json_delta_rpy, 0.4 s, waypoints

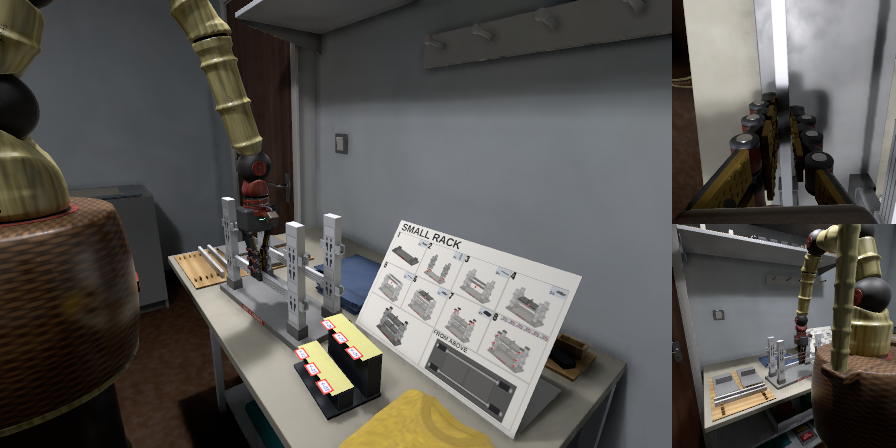R 481 -43 130, 0 0 -100, 99 11 0, 9. Base. Camera 162 -830 514, 56 78 -29, 81 -58 1

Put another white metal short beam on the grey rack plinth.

{"arm": {"position": {"x": 0.4, "y": 0.0, "z": -1.7}, "rotation": {"roll": 0.0, "pitch": -0.1, "yaw": 0.0}, "grip": 0.19}}
